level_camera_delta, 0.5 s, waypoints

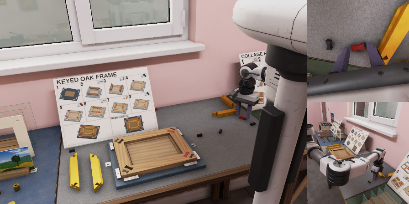R 407 589 1027, 0 100 0, -69 0 72, 40. Base. Camera 613, -2 44 90, 100 5 0

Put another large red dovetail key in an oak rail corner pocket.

R500504500500501500460 B499500500
